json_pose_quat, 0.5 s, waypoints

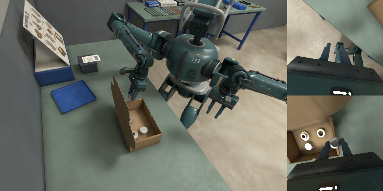R 435 -104 121, 24 -12 -96, -47 -88 -1, 35. L 291 269 160, 21 0 -98, -1 -100 0, 30. Base. Camera 885 274 717, -58 -40 -71, -63 77 9
{"right": {"position": [0.435, -0.104, 0.121], "rotation": [0.029, 0.961, -0.243, 0.131], "gripper": 0.035}, "left": {"position": [0.291, 0.269, 0.160], "rotation": [0.001, -0.995, 0.006, -0.104], "gripper": 0.030}, "base": [0.000, 0.000, 0.000]}

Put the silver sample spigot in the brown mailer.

{"right": {"position": [0.452, -0.029, 0.115], "rotation": [0.028, 0.961, -0.243, 0.132], "gripper": 0.000}, "left": {"position": [0.291, 0.269, 0.159], "rotation": [0.000, -0.995, 0.006, -0.104]}}
